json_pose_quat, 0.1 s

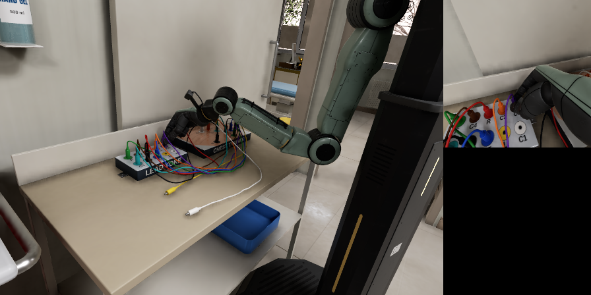R 443 429 64, 13 61 -78, 98 -21 0, 0, tips 19 43 148, 22 68 149, 8 52 78, -13 50 70. Base. Camera -378 748 424, 76 -51 -40, -52 -85 9
{"arm": {"position": [0.443, 0.429, 0.064], "rotation": [0.208, -0.734, -0.594, -0.255], "gripper": 0.000, "thumb": [0.019, 0.043, 0.148], "index": [0.022, 0.068, 0.149], "middle": [0.008, 0.052, 0.078], "ring": [-0.013, 0.050, 0.070]}, "base": [0.000, 0.000, 0.000]}

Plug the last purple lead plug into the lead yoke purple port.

{"arm": {"position": [0.443, 0.429, 0.058], "rotation": [0.207, -0.736, -0.594, -0.253], "thumb": [0.023, 0.073, 0.136], "index": [0.028, 0.039, 0.135], "middle": [0.008, 0.053, 0.076], "ring": [-0.013, 0.051, 0.068]}}
